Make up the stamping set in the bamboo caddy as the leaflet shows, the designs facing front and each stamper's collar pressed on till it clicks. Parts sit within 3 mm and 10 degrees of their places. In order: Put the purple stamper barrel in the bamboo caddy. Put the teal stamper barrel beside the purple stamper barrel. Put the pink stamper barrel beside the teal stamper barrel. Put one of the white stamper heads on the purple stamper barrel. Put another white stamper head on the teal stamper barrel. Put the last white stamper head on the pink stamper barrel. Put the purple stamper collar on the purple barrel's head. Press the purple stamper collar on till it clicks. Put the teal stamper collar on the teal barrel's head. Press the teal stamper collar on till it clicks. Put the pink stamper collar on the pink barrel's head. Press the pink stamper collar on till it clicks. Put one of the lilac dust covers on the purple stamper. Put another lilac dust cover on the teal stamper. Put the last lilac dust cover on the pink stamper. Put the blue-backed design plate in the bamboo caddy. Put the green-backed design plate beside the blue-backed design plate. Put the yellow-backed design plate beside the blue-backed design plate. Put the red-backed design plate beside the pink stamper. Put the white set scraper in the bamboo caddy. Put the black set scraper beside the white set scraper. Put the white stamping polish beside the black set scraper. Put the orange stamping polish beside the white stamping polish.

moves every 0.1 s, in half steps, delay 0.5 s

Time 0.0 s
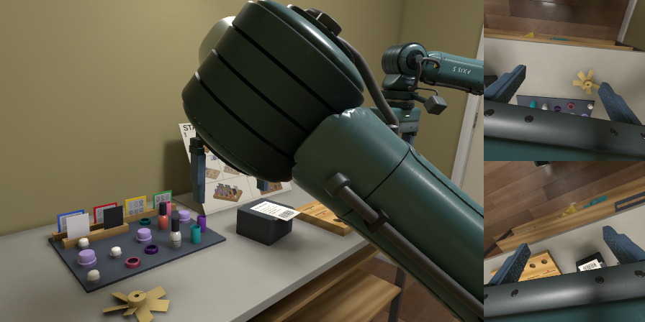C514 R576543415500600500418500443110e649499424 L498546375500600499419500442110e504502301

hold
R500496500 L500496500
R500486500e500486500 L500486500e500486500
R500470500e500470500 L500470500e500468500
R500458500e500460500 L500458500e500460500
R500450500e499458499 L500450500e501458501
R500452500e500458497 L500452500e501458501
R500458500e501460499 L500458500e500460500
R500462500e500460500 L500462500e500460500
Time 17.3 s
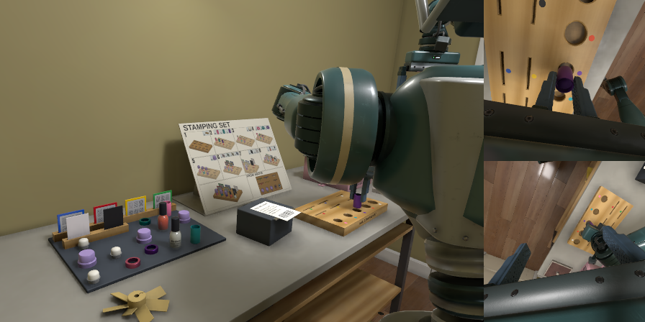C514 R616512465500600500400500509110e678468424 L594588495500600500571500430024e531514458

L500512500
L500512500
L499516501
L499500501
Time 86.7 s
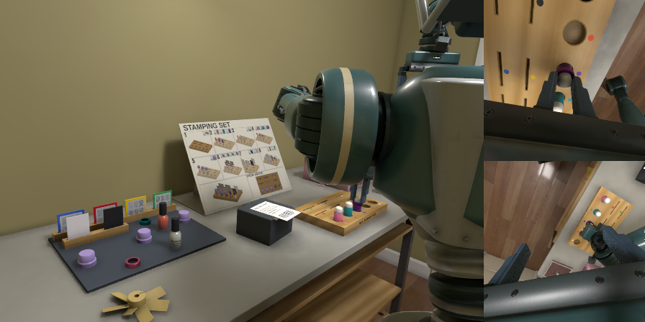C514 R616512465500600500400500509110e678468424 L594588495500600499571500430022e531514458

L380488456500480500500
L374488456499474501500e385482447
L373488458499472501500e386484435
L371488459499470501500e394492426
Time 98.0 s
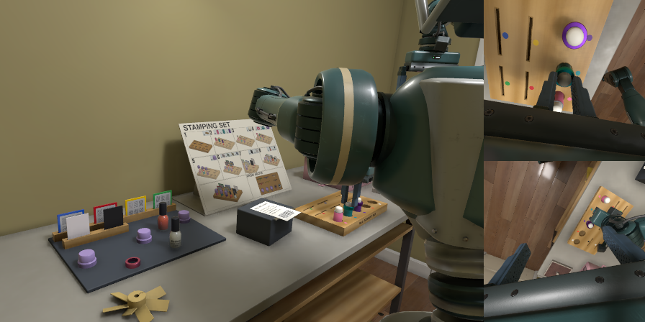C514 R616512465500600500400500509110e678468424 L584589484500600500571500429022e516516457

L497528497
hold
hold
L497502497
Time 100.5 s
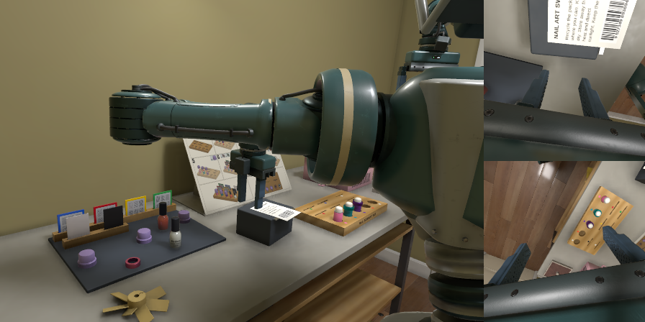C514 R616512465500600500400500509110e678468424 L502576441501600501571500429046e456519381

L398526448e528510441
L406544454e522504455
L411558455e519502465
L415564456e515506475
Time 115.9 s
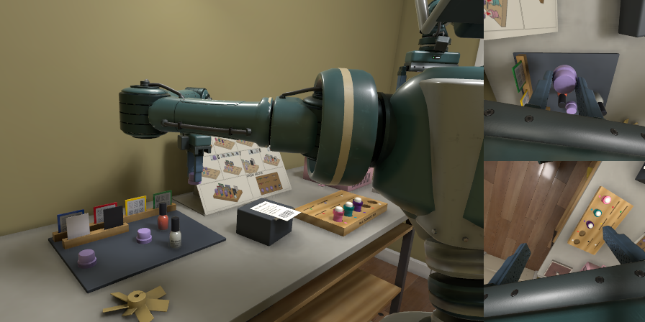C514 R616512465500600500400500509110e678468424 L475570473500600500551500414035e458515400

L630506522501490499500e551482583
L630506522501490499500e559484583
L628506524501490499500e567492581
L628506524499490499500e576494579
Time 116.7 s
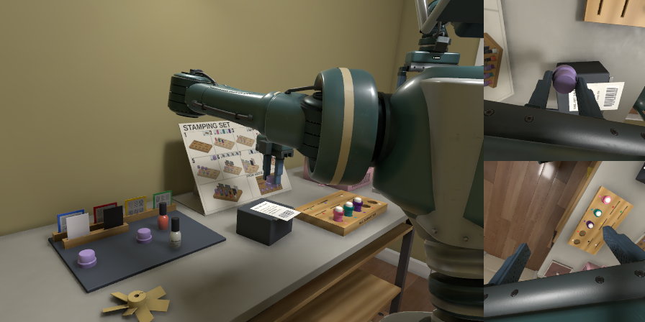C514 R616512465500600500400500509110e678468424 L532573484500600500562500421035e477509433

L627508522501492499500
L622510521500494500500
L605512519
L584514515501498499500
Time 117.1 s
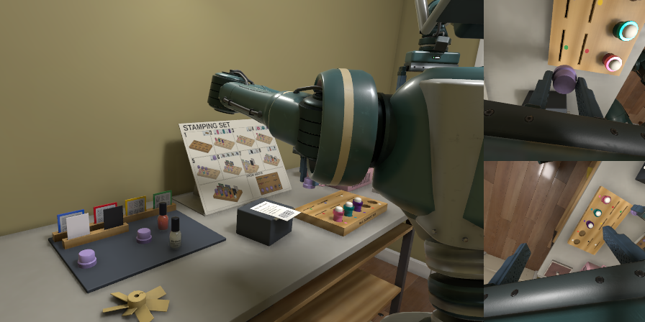C514 R616512465500600500400500509110e677468424 L561575489500600499567500426035e498508449

L550524511
L524530506
L509522503
L501506501
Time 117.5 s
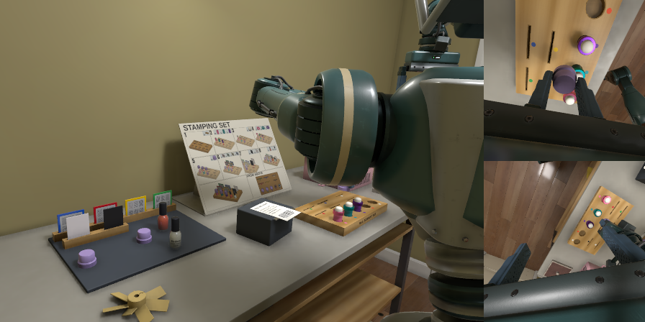C514 R616512465500600500400500509110e677468424 L587577493499600499571500429035e522511457

hold
hold
L499502501
L499504501
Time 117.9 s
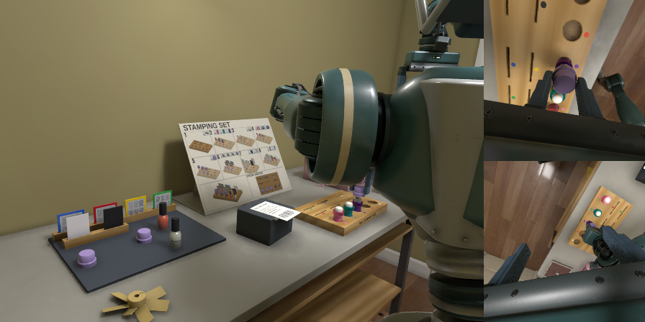C514 R616512465500600500400500509110e677468424 L595582495500600500571500430035e530514458

L500508500
L500510500
L500510500
L500512500
L500512500
L500510500
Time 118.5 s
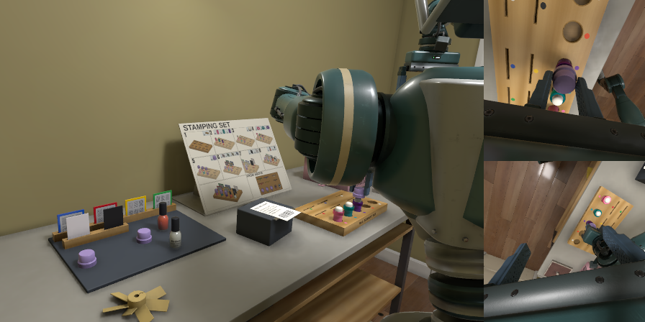C514 R616512465500600500400500509110e678468424 L595583495500600500571500430035e530515458

L500510500
L500512500
L500512500
L500512500
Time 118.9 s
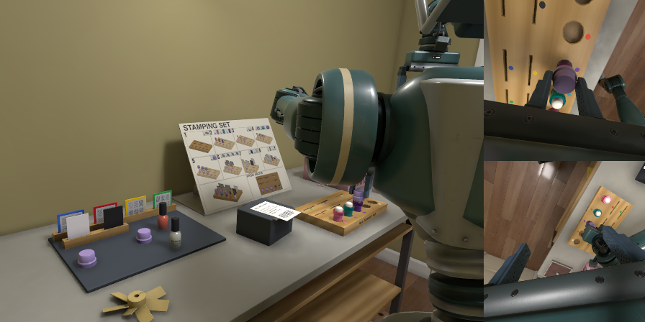C514 R616512465500600500400500509110e678468424 L595585495500600500571500430035e530516458

L500510500
L500500500
hold
hold
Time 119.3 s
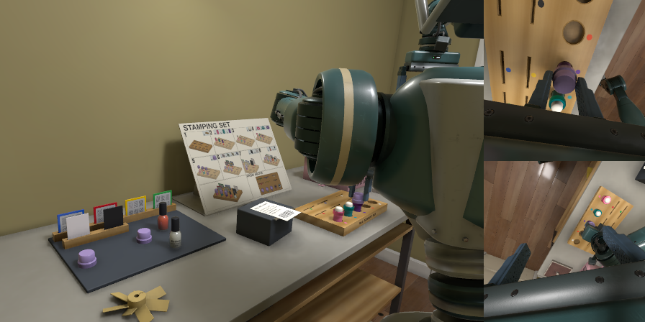C514 R616512465500600500400500509110e678468424 L595588495500600500571500430035e530517458

hold
hold
hold
L500500500500500500510
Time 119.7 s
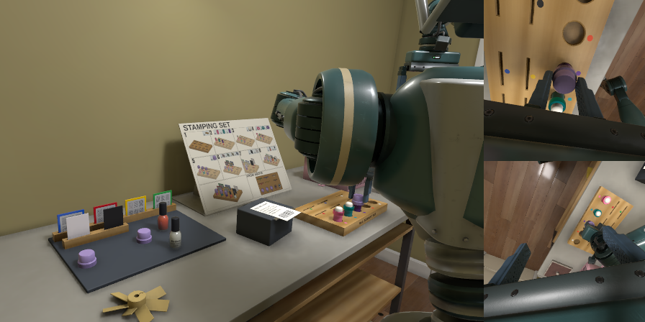C514 R616512465500600500400500509110e678468424 L595588495500600500571500430035e530517458

hold
hold
hold
L500494500
L497474500
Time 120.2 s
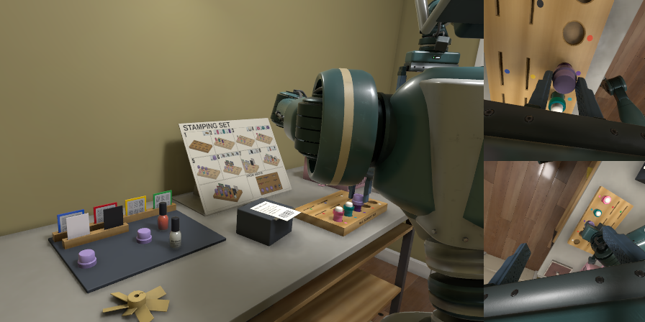C514 R616512465500600500400500509110e678468424 L595588495500600500571500430035e530517458

L491456497
L476458491
L454470482500500500506
L423482472
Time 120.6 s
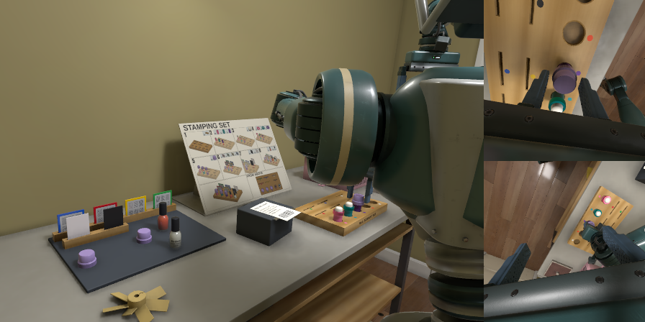C514 R616512465500600500400500509110e677468424 L595588495500600500571500430045e530517458

L397490464
L381492457
L377492456
L374494456499500501500
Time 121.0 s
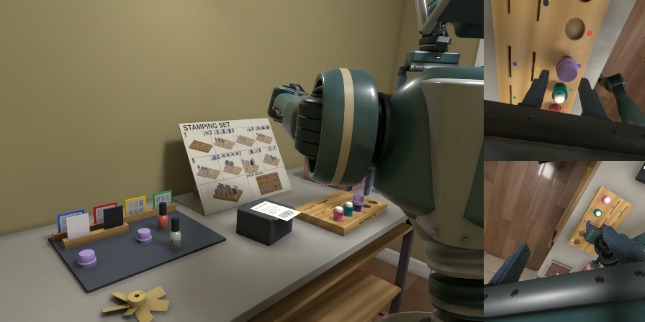C514 R616512465500600500400500509110e678468424 L591580493500600500571500430045e523512458

L370494455e390492427
L371494454
L374498453
L371500454
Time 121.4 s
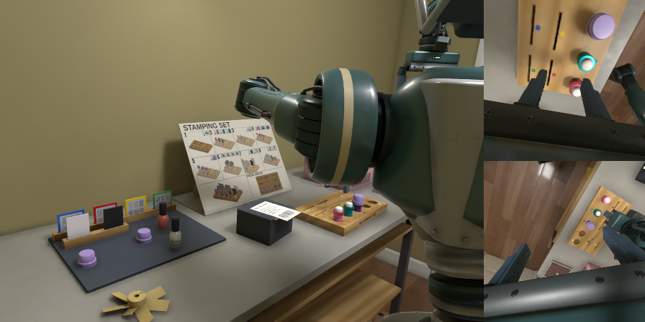C514 R616512465500600500400500509110e678468424 L568578485501600501571500430051e498510450

L372500455
L372500455
L372502455500500503500
L374502453
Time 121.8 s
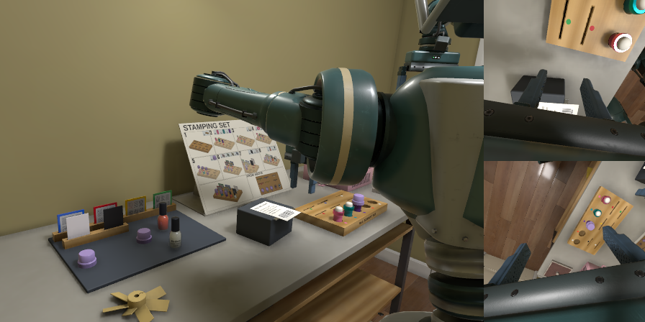C514 R616512465500600500400500509110e678468424 L540576475501600500571500430051e474510431

L374504453
L375504455
L372504455e495524405
L371504454e500524412
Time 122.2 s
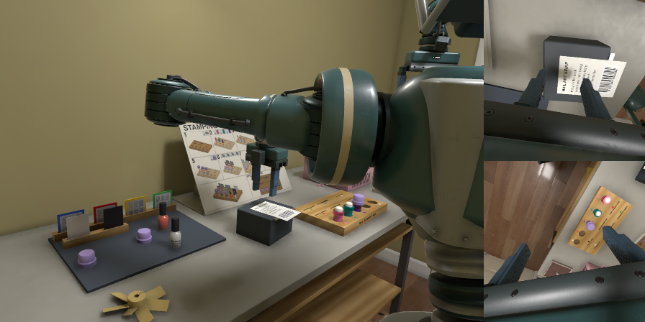C514 R616512465500600500400500509110e678468424 L515576466501600500571500430051e462513412

L378506455e505518430
L388508459499500501500e507514446
L400516464
L417536472
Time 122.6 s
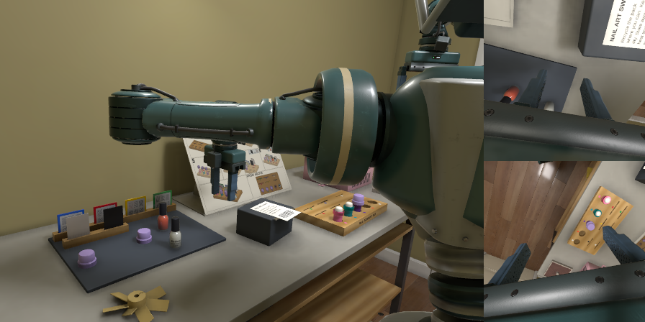C514 R616512465500600500400500509110e678468424 L484577454500600500571500430051e456519381

L433554475
L451556482
L469546490
L484524496
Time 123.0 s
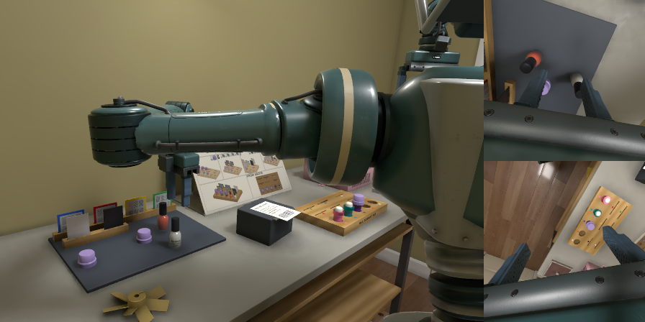C514 R616512465500600500400500509110e678468424 L458578445500600500571500430051e457522368

hold
hold
hold
hold
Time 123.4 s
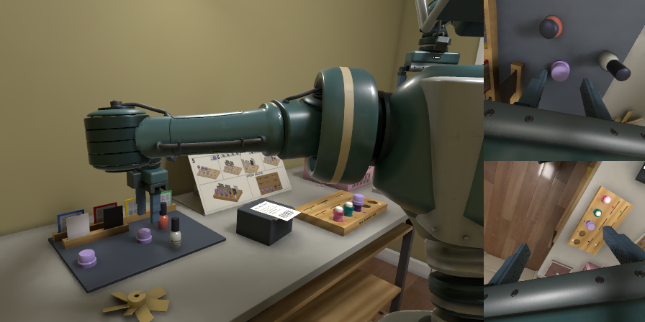C514 R616512465500600500400500509110e678468424 L445589439500600500571500430051e457522366

L501516501
L501532501e499506507
L501534501
L499528501
L500518500
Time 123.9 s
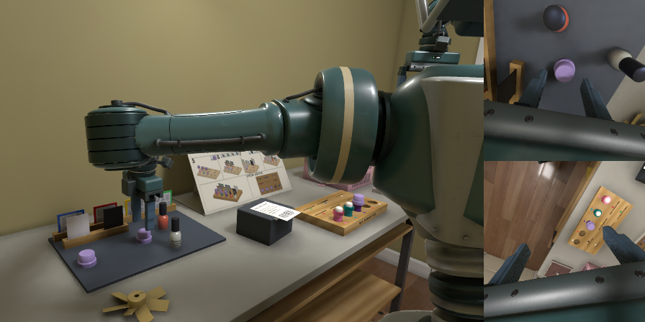C514 R616512465500600500400500509110e678468424 L443591439500600500571500430051e457522366

L500508500500500500481
hold
L500502500
hold
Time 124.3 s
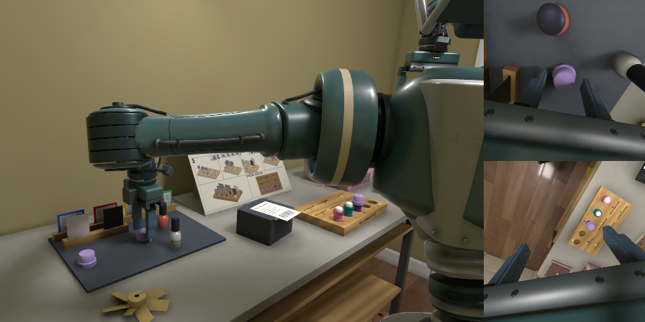C514 R616512465500600500400500509110e677468424 L444598440500600500571500430051e457523368

L500500500
hold
L501496501
L504474501
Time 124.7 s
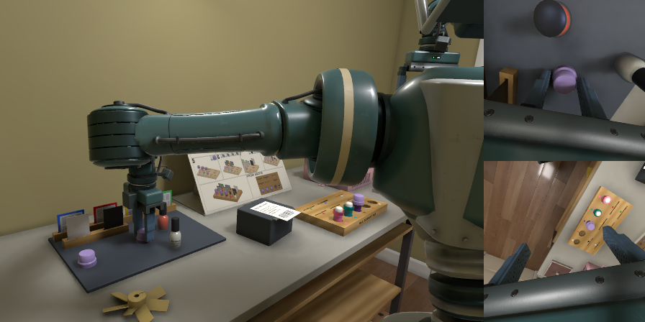C514 R616512465500600500400500509110e677468424 L444599440500600500571500430035e457522369

L513450504
L534430510
L557420518e500504503
L570430522e499506510
L576446524
L594466531
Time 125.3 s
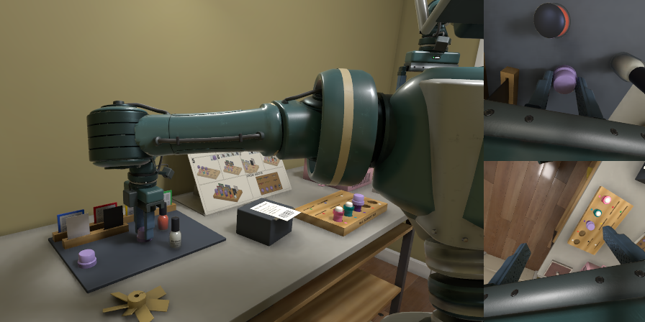C514 R616512465500600500400500509110e677468424 L444595440500600500571500430035e457522367

L614482536
L623488538
L627488542
L629488541
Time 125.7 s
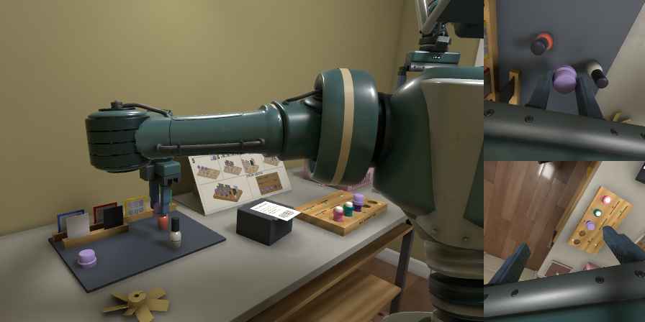C514 R616512465500600500400500509110e678468424 L457579444499600500571501430035e457522369

L627490539
L629494541
L627496542501500499500e537472613
L630498542
